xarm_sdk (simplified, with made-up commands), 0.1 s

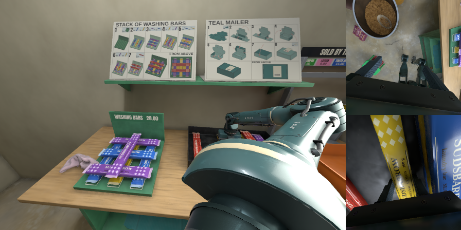R 130 -688 22, 1 -1 -100, -91 -42 0, 47. L 423 228 361, 0 0 -100, 0 -100 0, 110. Base. Head -55 26. Camera 82 -76 507, 52 -74 -44, -82 -57 0
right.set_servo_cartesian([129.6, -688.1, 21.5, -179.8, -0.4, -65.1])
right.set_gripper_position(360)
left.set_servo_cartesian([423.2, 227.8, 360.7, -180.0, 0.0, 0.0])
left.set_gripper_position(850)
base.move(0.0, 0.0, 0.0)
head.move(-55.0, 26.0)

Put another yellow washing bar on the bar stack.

right.set_servo_cartesian([129.6, -688.1, 51.5, -179.8, -0.5, -65.1])
right.set_gripper_position(284)
left.set_servo_cartesian([423.1, 228.3, 360.7, -180.0, 0.0, 0.0])
